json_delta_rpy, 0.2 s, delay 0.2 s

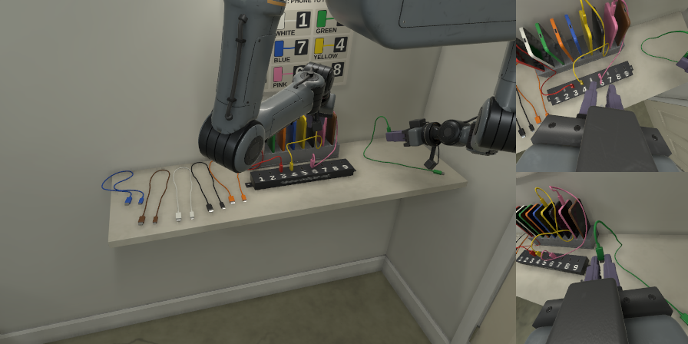R 381 -275 924, 84 32 -44, 33 -94 -5, 11. L 388 -10 1002, 48 -27 -83, -51 -86 -1, 21. Base. Camera -553 434 1514, 80 -23 -56, -27 -96 1

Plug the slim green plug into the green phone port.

{"right": {"position": {"x": 5.1, "y": 27.5, "z": 11.0}, "rotation": {"roll": 2.3, "pitch": -7.5, "yaw": 1.1}, "grip": 0.00}, "left": {"position": {"x": 1.5, "y": -34.7, "z": 8.7}, "rotation": {"roll": 0.5, "pitch": 0.6, "yaw": -7.9}}}
